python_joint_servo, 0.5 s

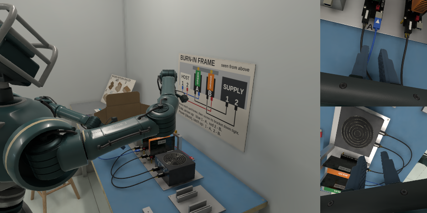R joints 99 24 -82 65 -88 105 117, 565 -162 289, -1 -1 -100, -97 -26 1, 26. L joints 73 47 -95 111 -144 53 62, 532 137 85, 63 -23 -75, -34 -94 0, 19. Torso joints 420. Base. Camera -122 -772 669, 69 66 -31, 69 -72 0
right.servo_j([1.723, 0.426, -1.425, 1.139, -1.533, 1.829, 2.037])
right.gripper.move(0.026)
left.servo_j([1.269, 0.823, -1.650, 1.932, -2.518, 0.923, 1.089])
left.gripper.move(0.019)
torso.move(0.420)
base.move(0.000, 0.000, 0.000)

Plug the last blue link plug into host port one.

right.servo_j([1.723, 0.424, -1.425, 1.136, -1.533, 1.830, 2.036])
left.servo_j([1.254, 0.857, -1.648, 1.983, -2.539, 0.936, 1.104])
